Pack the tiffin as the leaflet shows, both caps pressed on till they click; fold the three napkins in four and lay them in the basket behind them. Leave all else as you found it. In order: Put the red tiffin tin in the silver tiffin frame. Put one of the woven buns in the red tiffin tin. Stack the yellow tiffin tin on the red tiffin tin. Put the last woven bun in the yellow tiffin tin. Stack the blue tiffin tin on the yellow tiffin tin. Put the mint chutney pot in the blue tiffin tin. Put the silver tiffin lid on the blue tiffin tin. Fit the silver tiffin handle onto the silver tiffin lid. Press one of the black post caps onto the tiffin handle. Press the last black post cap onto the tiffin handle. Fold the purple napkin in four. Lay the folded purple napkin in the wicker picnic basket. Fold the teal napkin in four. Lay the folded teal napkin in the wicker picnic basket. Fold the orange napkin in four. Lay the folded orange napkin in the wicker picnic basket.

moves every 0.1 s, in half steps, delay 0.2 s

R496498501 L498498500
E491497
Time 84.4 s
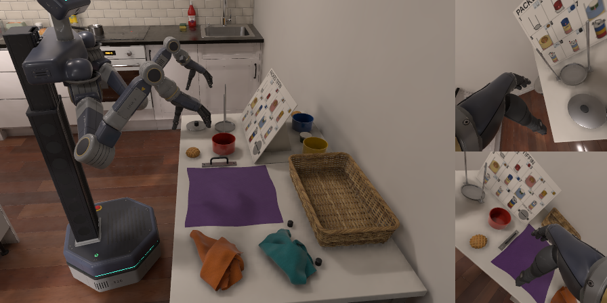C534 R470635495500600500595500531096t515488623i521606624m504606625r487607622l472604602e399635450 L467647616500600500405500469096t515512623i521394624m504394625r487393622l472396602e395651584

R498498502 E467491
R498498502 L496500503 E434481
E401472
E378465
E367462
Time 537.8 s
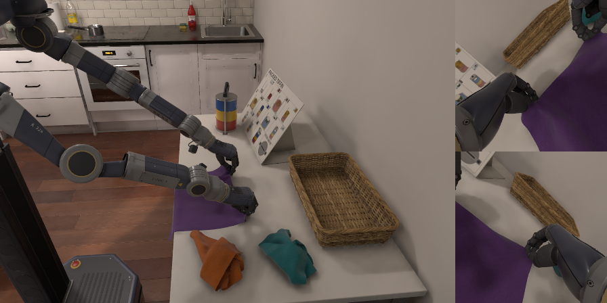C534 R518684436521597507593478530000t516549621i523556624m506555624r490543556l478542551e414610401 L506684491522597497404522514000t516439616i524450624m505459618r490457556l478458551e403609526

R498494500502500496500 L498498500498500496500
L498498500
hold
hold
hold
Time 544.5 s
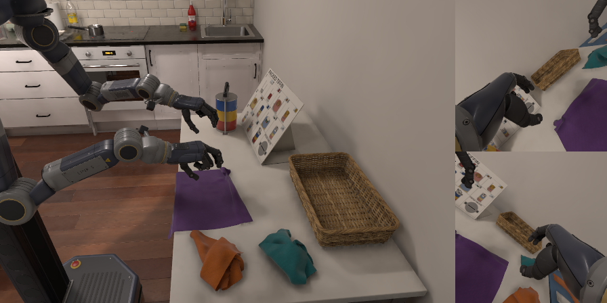C534 R488636429545588514584453527058t515510624i524583625m506583625r490540566l479539559e374632391 L483635492546589494412547513058t515490625i524416626m507416626r490460566l479461560e370626535

Le490514459
Le491512461
Le493510463
Le495508467
Le495506469
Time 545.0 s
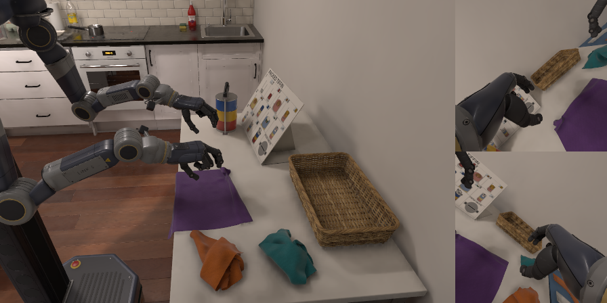C534 R488636429545588514584453527058t515510624i524583625m506583625r490540566l479539559e375632391 L483635492546589494412546513058t515490625i524416626m507416626r490460566l479461560e367631523

Le497506470
Le496504472
Le496504474
R496500500 L496500500498500498500e494502475
R488504499500500498500 L488504499
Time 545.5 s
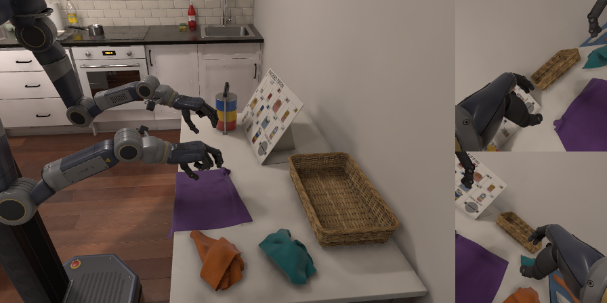C534 R488636429545588514584453527058t515510624i524583625m506583625r490540566l479539559e375632391 L483635492546589494412547513058t515490625i524416626m507416626r490460566l479461560e366633514

R478508498502500496500 L478506500500500496500
R460514496503498492500 L460514498499500490500
R444522493503498488500 L444522497497500486500
R430526492505500484500 L430528498497500484500
R425528489506500482500 L424530497498500482500
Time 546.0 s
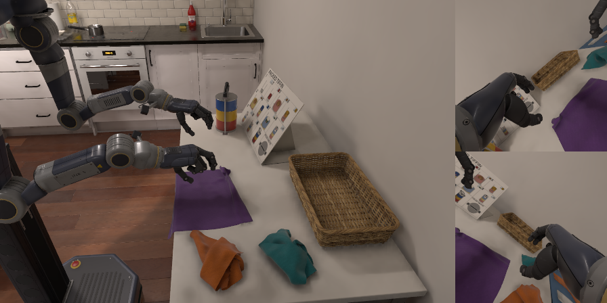C534 R482638429548586516582449527058t515510624i524583625m506583625r490540566l479539559e367633394 L477638491551586492415551512058t515490625i524416626m507416626r490460566l479461560e358634510

R425530489506500482500 L424534497498500482500
R429534490506500482500 L426536496497500484500
R437540490503498484500 L434538496497500484500
R443544489503498486500e439476529 L442540497497500484500
R447550491505500486500e454476540 L446550499497500484500
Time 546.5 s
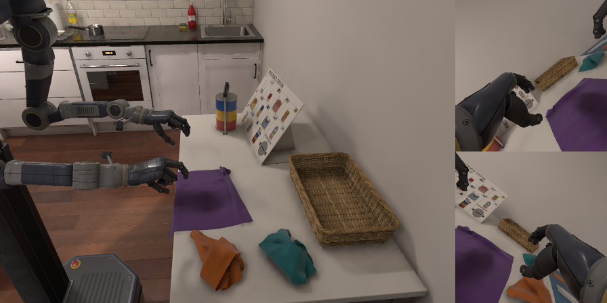C534 R463646426562576520573435523058t515510624i524583625m506583625r490540566l479539559e339631414 L457646490564576491425565511058t515490625i524416626m507416626r490460566l479461560e330632506

R451558492505500484500e470476546 L450560502497500486500
R458566494503500484500 L458568502497500486500e487486557
R466570495503500486500 L466574501499500486500e501494534
R474576494503500488500 L472576498499500488500
R479578492503500488500 L476576496499500488500
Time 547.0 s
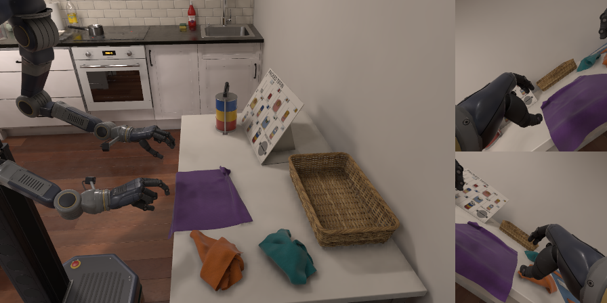C534 R450662424571566523563425520058t515510624i524583625m506583625r490540566l479539559e328625424 L444662491574566489435575509058t515490625i524416626m507416626r490460566l479461560e319626521

R480572494503500490500 L478572496499500490500
R482562496503500492500 L480562498499500492500
R486546497503500494500 L484546501499500494500
R490530497500500496500 L490528499498500496500
R494514499 L496514500500500498500
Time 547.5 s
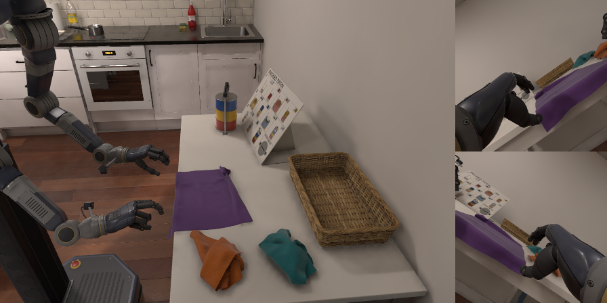C534 R445681423577558525556419518058t515510624i524583625m506583625r490540566l479539559e335627425 L439681490580558488442581508058t515490625i524416626m507416626r490460566l479461560e324628523

R496504500 L498504498
hold
L498500500
hold
R500498500 L500498500
Re494508501 Le495508508
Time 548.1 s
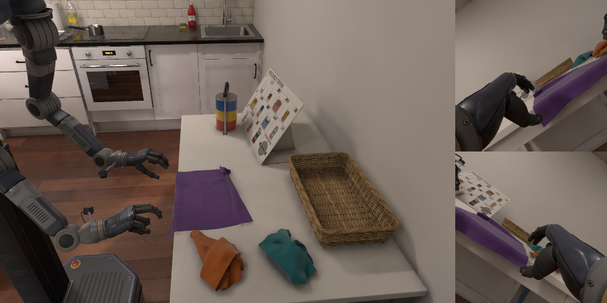C534 R444684423578558525555418518058t515510624i524583625m506583625r490540566l479539559e337628425 L438684490581557488443582508058t515490625i524416626m507416626r490460566l479461560e326629522

Re488518505 Le489516511
Re485522509 Le483522509
Re485524511 Le481524506
Re485524509 Le483526507
Re487522507 L498498500e486522505
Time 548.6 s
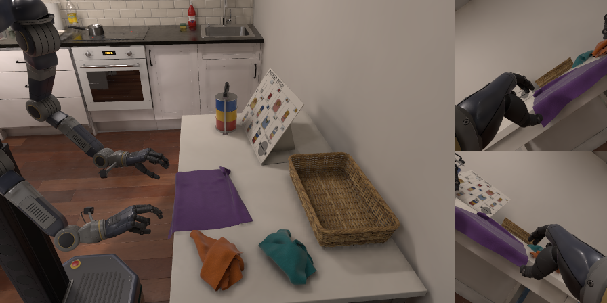C534 R444684423578558525555418518058t515510624i524583625m506583625r490540566l479539559e335631425 L438684490581557488443582508058t515490625i524416626m507416626r490460566l479461560e324632524

R498500500e492518505 L498500500e490518503
Re496512502 Le496512502
hold
hold
hold
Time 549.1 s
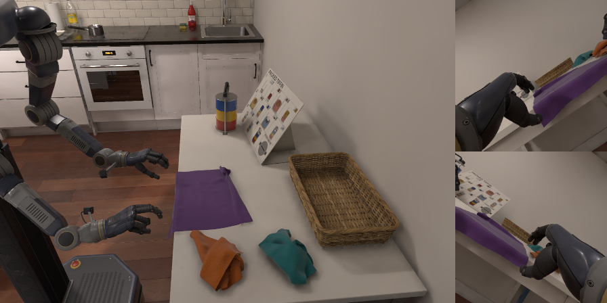C534 R444684423578558525555418518058t515510624i524583625m506583625r490540566l479539559e332636427 L438684490581557488443582508058t515490625i524416626m507416626r490460566l479461560e321637525

hold
R500502498500500498500m500501500 L498502500500500498500t500501500i500499500m500499500
R502504498502500496500t500498500i500501500m500502500 L500506500498500496500t500503500i500497500m500497500
R504508498503500494500 L504510502499500492500
R506512497503500492500i500502500m500502500 L506514503499500488500t500504500i500496500m500496500
R510516495503500490500 L506520503499500486500t500504500
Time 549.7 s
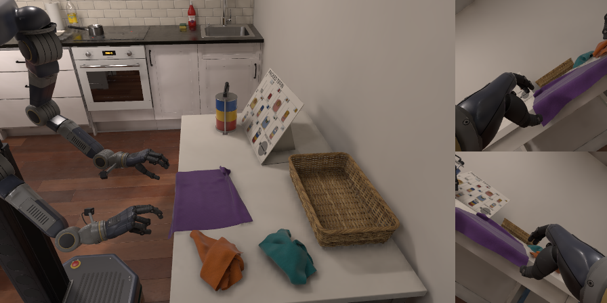C534 R444684423579556526553417517060t515509624i524584625m506585625r490540566l479539559e332637427 L438685491583555488445583507062t515491625i524415626m507415626r490460566l479461560e321638525

R510518495503500488500t500498500i500502500m500502500 L506524505497500486500t500505500i500496500m500496500
R511520493505500488500 L508524505497500486500i500496500m500496500
R513518493505500488500t500498500i500502500m500502500 L508524503499500484500t500504500i500495500m499495500
R514516495503500488500 L508524505499500484500t500504500
R514516497503500490500 L508522505499500486500t500505500i500496500m500496500
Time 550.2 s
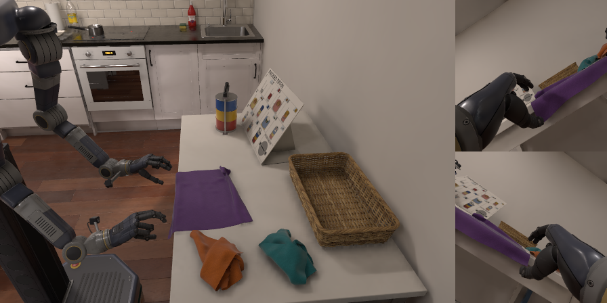C534 R448689422584547527545412514064t515507624i524586625m506587625r490540566l479539559e339640423 L441690492589543487457590506073t515497625i524409626m507409626r490460566l479461560e329641521

R516512499503500492500 L510520505499500486500m500497500
R518506502 L510520503497500486500
R520504504500500496500 L518518500497500488500
R520502506 L528512496499500492500
R520500504502500498500 L535506495
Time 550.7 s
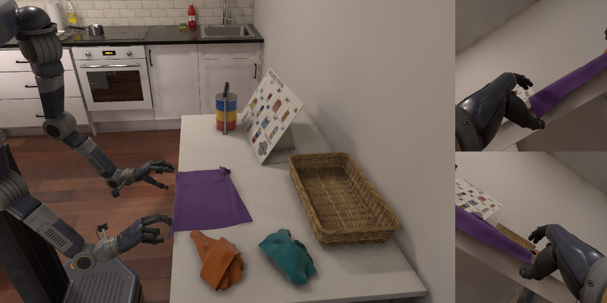C534 R453692422587540528538408512066t515507624i524587625m506588625r490540566l479539559e346644415 L444696493594530487470595505084t515503625i524404626m506404626r490460566l479461560e342645510

R520498506502500498500 L534502497
R517498508500500498500 L530500497500502500500
R514498505500500498500 L526498498
R508498503500500498500 L518498500500500500500
R504498502 L510498499
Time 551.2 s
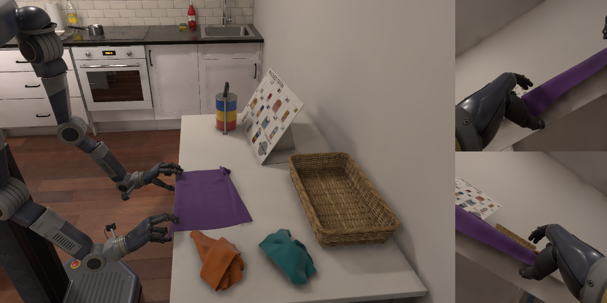C534 R459692423588538529536407511066t515507624i524587625m506588625r490540566l479539559e351645408 L453697492595527486473596504084t515503625i524404626m506404626r490460566l479461560e358645501

hold
hold
R498498500
hold
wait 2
R498498500 L498496500t500498500m500501500r500500499
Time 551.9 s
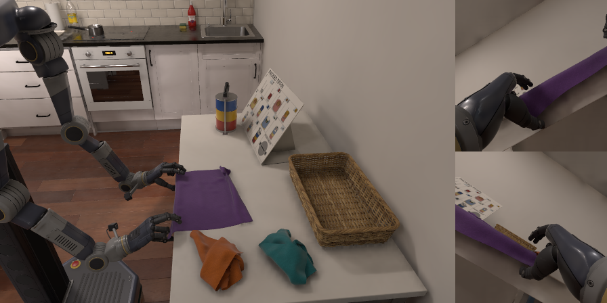C534 R460692423588537529536407511066t515507624i524587625m506588625r490540566l479539559e352645405 L455696492595527486473596504084t515503625i524404626m506404626r490460566l479461560e361644501

R498496500t500501500i500499500m500499500 L498494500t501493501i500502500m500503500r500500498l500500498
R498492500500500502500 L498492500t500498500i500501500m500501500r500501500l501500500
R498490502t500502500i500498500m500497500 L496488500t500492501i500504501m500504500r500500499l500500499
R498488500498500502500t501506500m500498500 L494484499t500501500i500499500m500501500r500500501l500500501
R498488500t500503500i500497500m500497500 L492484499500498500500t500493500i500503500m500505499r500499499l500500499
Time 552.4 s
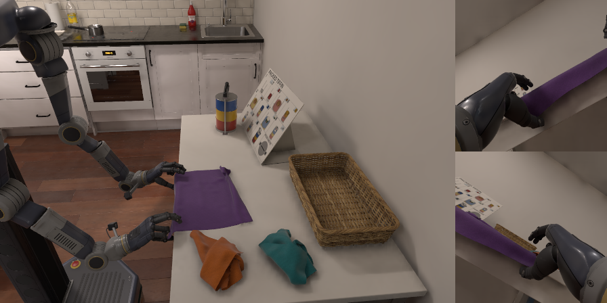C534 R460691423588538529536408511065t515507624i524587625m506587625r490540566l479539559e351645407 L455695492595527486473596504078t515499625i524405626m506406626r490460565l479461559e359645501

R498488500498500504500t500505500 L490486501500498504500t500502499i500499499m500502500r500500501l500500501
R498488500500500504500t500509500i500495500m500495500r500500497l500500498 L488490499501500506500t500500499i500502499m500504500
R498490500500500504500t500503500i500499500m500499500r499500500l501500500 L488492499501500506500t500500499i500503499
R496492500498500504500t500507500i500496500m500496500r500500499l500500499 L488492499501500506500t500497500i500505500m500505500
R496494500498500504500t500497500i500498500m500498500r500500502l500500501 L486494499501500508500t500496500i500506500
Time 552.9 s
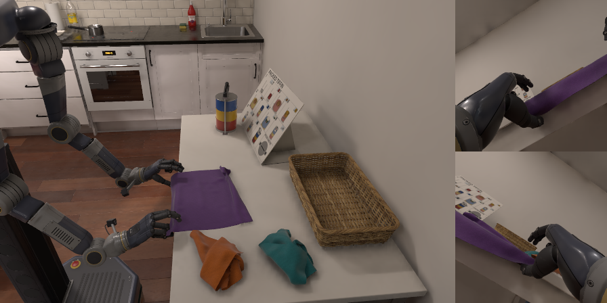C534 R460688423587541528539409512051t515516624i524582625m506582625r490540565l479539558e348644411 L453692492594531487470595505072t515496625i524408625m506411625r490460566l478461560e349645505

R498494500500500504500t500499500i500496500m500496500l500500501 L486496499501500508500t500492500m500504499r500500499l501500499
R498494500500500504500t500502500i500498500m500498500r500500501 L488496499501500508500t501481499i499510500m500509499r500500497l501500497
R496494500498500504500t500502500i500497500m500497500 L488496499501500508500t500496500i500505500m500505500r500500501l501500500
R496496500497500506500t500504500 L488498497501500510500t499500500i500502500m500501501r500500501l500500501e481494530
R496496500499500506500t500509499i499495499m500495499r500500497l500500498 L488500497501500510500t500496499i500504500m500503500r500499500l500499500e483494531
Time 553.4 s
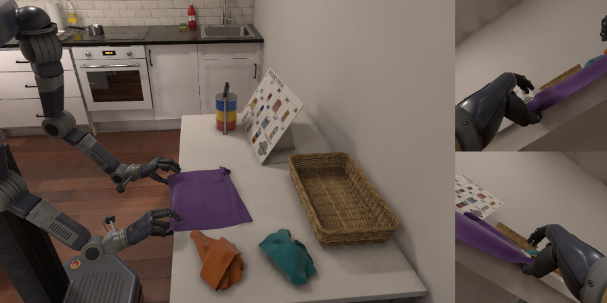C534 R459687423585545527543411514046t515517624i524578625m506578625r490540566l479539560e346644414 L450691491591538487462592506048t516482624i523418625m506420625r490460564l479461558e341645512

R496496500500500504500t500501500i500498500m500499500r500501500l501500500 L490498499501500508500t500499500i500503500m500502500r500500501l500500501
R496498500498500504500t500506499i500496499m500496499r500500498l500500499 L490498499501500506500t500494500i500504500m500504500r500500499l500500499
R496498500t500496501i500500501m500500501r500500501l500500501 L492498499502500504500t500502500m500501500r500500501l500500501
Rr500500501 L496500498500500504500t500502500
L498500500
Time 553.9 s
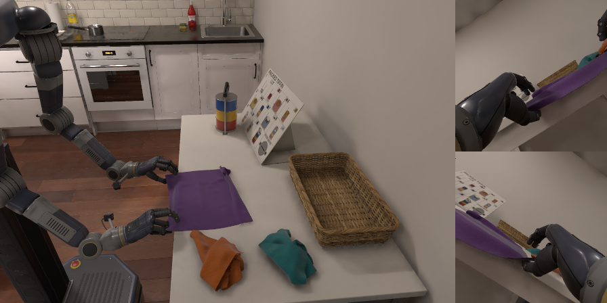C534 R459686423583549527547413516035t515523624i524573625m506574624r490540565l479539559e344643417 L448692491588546487455589507043t515480624i523423625m506423625r490460565l479461559e336643519

L498498500500500500500
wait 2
Rt500501500m500499500 Lt500499500
Ri500498500 L498500500t500497500i500503500m500503500
R496502500500500502500t500506499i500496499m500497499r500500499 Lt500495500i500502500m500502500r500500499l500500499
R494504497t500504500i500496500m500496500r500499500 L496500500500500502500t500497500i500503500m500502500r500501500l501500500
R492504497t500504499i500497499m500498499r500499500 L494502499t500498500
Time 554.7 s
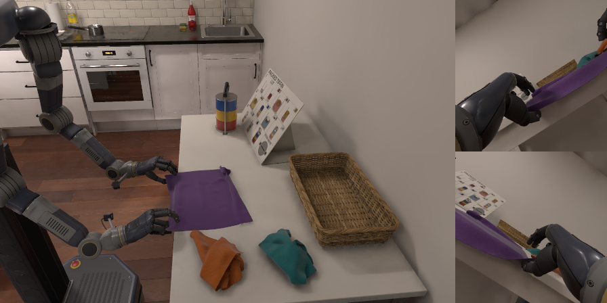C534 R458686423583549527547413515039t515520625i523574626m506574626r490540566l478539559e343643417 L447692491587547487454588506043t515482624i523424625m506424625r490459566l479461560e335643520

R492504499t501509498i500495499m500496499r500500498l501500498 L494502501502500502500t500492498i500505499m500504499r500500498l500500498
R492504499t500499500i500499500m500499500r500501500l501500500 L496502502502500502500t500496500i500505500m500504500r499500500l499500500
R492504497t500504500i500498500m500497500r500501499l500500499 L496500502500500502500m500504500
R492504497t499498501m500499501r500500501l500500501 L496500502500500502500t500499501i500503501m500503501r500500501l500500501
R492502497500502500500t500502500i500496500m500496500r500500501 Lt500498500i500504500m500504500
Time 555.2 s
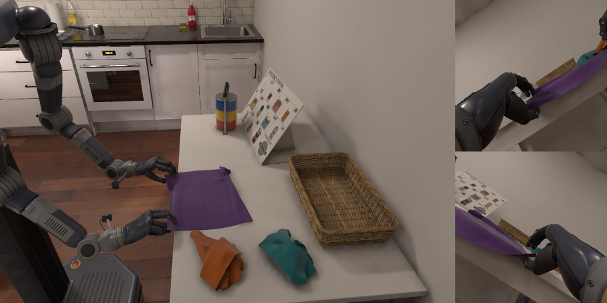C534 R457688423582550527548414515025t516528623i523568625m506569624r490540565l479539558e343642418 L446693491587549488452587507030t515474623i523430625m506428624r490460565l479461558e334643521

Rt500499500i501500500m500500501 L496500500t500497500m500504500
R498500498t500506499i500498500m500497499r500500499l500500499 Lt500496499i500503499m500502499
R498500500t500501500m500498500r500500501l500500501 Lt500499500i500501500m500502500
Rt500503500m500497499r499500500l501500500 L498500500t500496499i500503499
Rt501508498i499495499m500495499r500500497l500501498 Lt500500501i500502501
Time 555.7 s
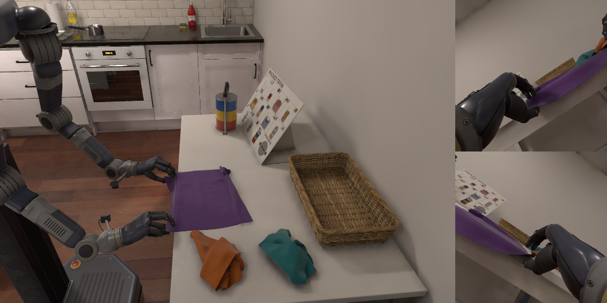C534 R456689423582550526548414515023t515528624i524566625m506567625r490540566l479539559e343642418 L446693491586549488451587507023t515472624i523435625m506434625r490460566l478461559e334643521

Rt500502501i500496501m500496501r500500501l501500500 Lt500498501i500503501m500504501
Rt499501501m500497501r500500501l500500501 Lt500498501i500503501
Rt499499502i501497501m500497501 Lt500496500i500506500m500505500
Rt500503501i500494500m500495500 Lt500495500i500507500m500506500
Rt500505500i500493500m500495500 Lt500495500i500507500m500506500
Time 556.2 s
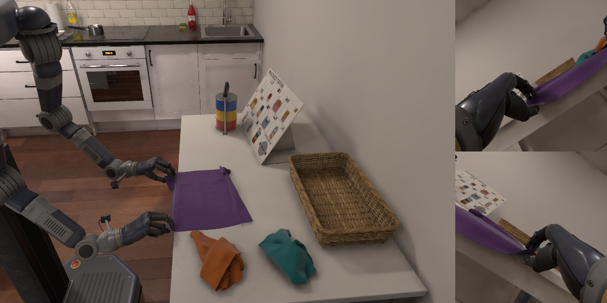C534 R456689423582550526548414515013t515533624i523561626m506561625r490540566l479539559e343642418 L446693492586549488451587507017t515470625i523438626m506437626r490460566l478461559e334643521

Rt500506500i500493500m500494500 Lt500495500i500507500m500505500
Rt500506499i500493499m500494499 Lt500495500i500507499m500506500
Rt500506500i500493499m500494500 Lt499495500i500507498m500506500
Rt500506500i500494499m500495500 Lt499495500m500506500
Rt500507500m500494500 Lt500493500m500506500
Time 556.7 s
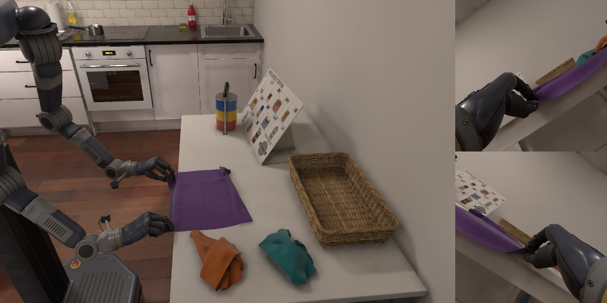C534 R456689423582550526548414515000t515539625i524552626m506553625r490540566l479539560e343642418 L446693491586549488451587507001t516462625i524448626m506445626r490460566l478461559e334643521

Ri499498499m500497498 Lt500492499m500505499
Rt501514495i498494498m499492496r500500499l500500499 Lt501493497m500504497
Rt502524492i496490496m498487494r500500497l500500497 Lt501484494i498507498m499508495r500499498l501500498
Rt503528489i496488495m498485493l501500497 Lt502477491i496510496m499512493r500500497
Rr500500497 Lt503475490i496511496m499513493r500500497l501500497
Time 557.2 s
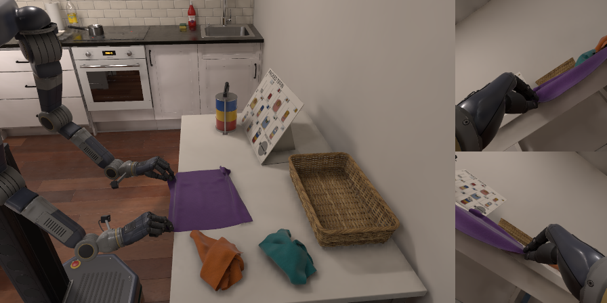C534 R456689423582550526548414515000t514540626i524549625m507552627r490540566l479539560e343642418 L446693491586549488451587507000t515461626i525450625m506449627r490460566l478461559e334643521

Rr500500497l501501498 Lr500500497
Ri495491496l501501498 Lr500500497l501500498
Rr500500497l500500498 Lr500500497l500500498
Rr500500497l500500498 Lr500500497l500500498
Rt503526490l500500498 Ll500500498
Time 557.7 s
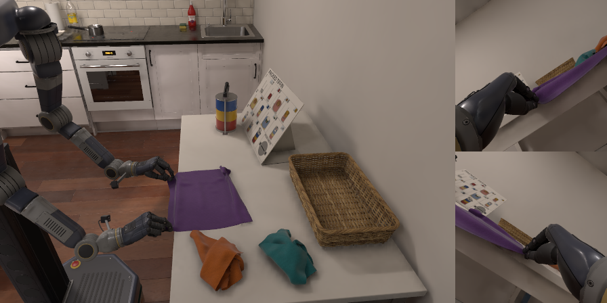C534 R456689423582550526548414515000t515541626i525547625m506548626r490540561l479540555e343642418 L446693491586549488451587507000t514460625i524452625m503451626r490460562l479461556e334643521

Rr500501497l500501498 Lr500499497l500499498
Rl500501498 Ll500499498
hold
Rr500501499l500501499 Lr499499499l500499499
Rl500501499 Ll500499499
